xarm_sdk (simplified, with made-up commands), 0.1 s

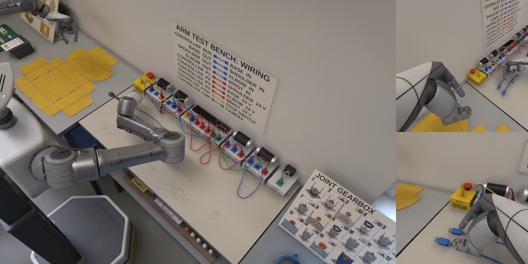R 562 103 876, -10 58 -81, 99 16 0, 12, tips 15 31 134, 17 70 135, 7 47 80, -11 43 72. L 523 419 1123, -13 -32 -94, -93 37 0, 12, tips 15 -31 134, 16 -71 135, 7 -47 80, -11 -43 71. Base. Camera 13 -914 2058, 44 42 -79, 69 -73 0
right.set_servo_cartesian([562.2, 103.1, 876.3, -179.8, -36.2, 99.2])
right.set_gripper_position(97)
right.move_thumb(15.3, 30.5, 134.0)
right.move_index(16.6, 70.0, 135.2)
right.move_middle(6.8, 47.1, 80.1)
right.move_ring(-10.7, 43.4, 71.6)
left.set_servo_cartesian([522.6, 419.0, 1122.9, -179.9, -20.2, -111.8])
left.set_gripper_position(100)
left.move_thumb(15.3, -30.6, 134.0)
left.move_index(16.1, -71.1, 135.1)
left.move_middle(6.8, -46.8, 79.8)
left.move_ring(-10.8, -43.3, 71.3)
base.move(0.0, 0.0, 0.0)

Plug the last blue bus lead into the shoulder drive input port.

right.set_servo_cartesian([561.1, 107.6, 857.4, -179.9, -36.5, 99.2])
right.move_thumb(15.7, 30.5, 134.0)
right.move_index(16.4, 70.4, 135.3)
right.move_middle(6.9, 47.0, 80.3)
right.move_ring(-10.7, 43.4, 71.2)
left.set_servo_cartesian([522.5, 419.2, 1122.7, -180.0, -20.1, -111.8])
left.set_gripper_position(98)
left.move_thumb(15.1, -30.7, 134.0)
left.move_index(15.9, -70.5, 134.9)
left.move_middle(6.6, -47.0, 79.9)
left.move_ring(-10.8, -43.5, 70.9)
